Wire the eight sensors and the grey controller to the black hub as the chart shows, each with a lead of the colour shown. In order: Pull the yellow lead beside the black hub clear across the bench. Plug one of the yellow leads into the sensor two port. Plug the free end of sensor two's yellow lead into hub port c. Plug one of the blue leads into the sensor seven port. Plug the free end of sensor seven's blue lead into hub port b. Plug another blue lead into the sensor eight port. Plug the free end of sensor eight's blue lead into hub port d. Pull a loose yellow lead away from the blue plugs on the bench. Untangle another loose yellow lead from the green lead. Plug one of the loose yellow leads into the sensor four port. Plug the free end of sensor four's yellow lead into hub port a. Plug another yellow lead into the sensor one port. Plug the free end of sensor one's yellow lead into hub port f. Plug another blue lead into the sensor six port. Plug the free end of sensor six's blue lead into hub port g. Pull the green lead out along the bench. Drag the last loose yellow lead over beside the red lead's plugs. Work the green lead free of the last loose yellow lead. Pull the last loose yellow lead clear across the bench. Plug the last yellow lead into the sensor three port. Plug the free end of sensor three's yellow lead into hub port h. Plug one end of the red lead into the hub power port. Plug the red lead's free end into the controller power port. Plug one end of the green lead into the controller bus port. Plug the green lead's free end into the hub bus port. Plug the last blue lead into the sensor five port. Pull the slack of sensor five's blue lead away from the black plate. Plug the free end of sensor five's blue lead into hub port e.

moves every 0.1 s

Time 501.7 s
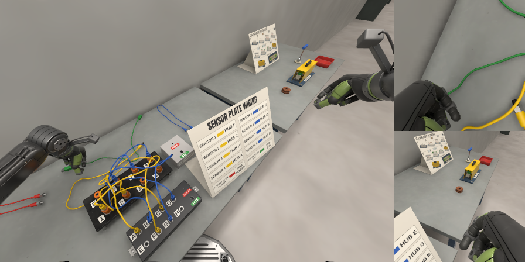C548 R588568344464588531565500576011t518529607i517566608m507544574r490540566l479539559e622579265 L385637325496592461536465414008t517471607i518438608m506457574r490460566l479461559e373586249 E500548

L512502520501518495500t500500499i500500499m500499500r501500500l500501500
L511502520501517495500t500499500i500499500
L511502520502517496500m500500501r500500501l500500501
L512501519503517496500
L512501519503518496500
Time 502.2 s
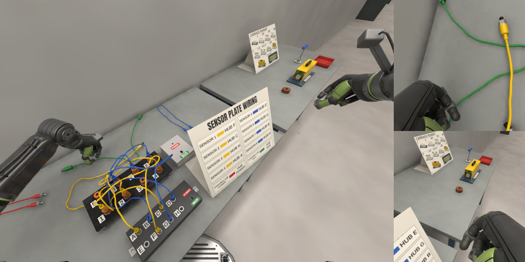C548 R588568344464588531565500576011t518529607i517566608m507544574r490540566l479539559e622579265 L391638337491593465502465406007t517469606i518438607m506457574r490460566l478461560e377590257 E500548

L511501519503518497500
L512502519504517498500
L512502519506517498500
L512501518506517498500
L511501517506517499500
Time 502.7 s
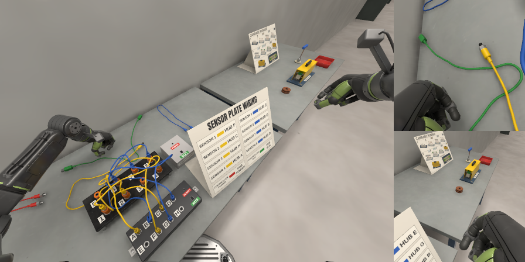C548 R588568343464588531565500576011t518529607i517566608m507544574r490540566l479539559e622579264 L398639348485596477470474408007t517469606i518438607m506457574r490460566l478461560e381593263 E500548

L511501518507517499500
L512502518507517499500
L511502518508516500500
L511502517508516500500
L511501517509516501500
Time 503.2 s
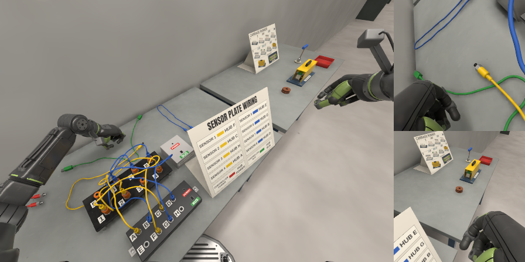C548 R588568343464588531565500576011t518529607i517566608m507544574r490540566l479539559e622579264 L403641359481598497442486420007t517469606i518438607m506457574r490460566l478461560e385595269 E500548

L511501517510515501500
L511502517510515502500
L511502517510515502500
L511502517510515502500
L510502517511515502500
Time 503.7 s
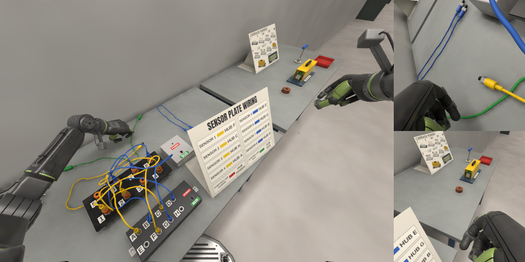C548 R588568343464588531565500576011t518529607i517566608m507544574r490540566l479539559e622579264 L410642370480596521422497438007t517469606i518438607m506457574r490460566l478461560e389597273 E500548

L510502516511514502500
L508501513509511502500
L506500509506508502500
L502500504503505501500
hold
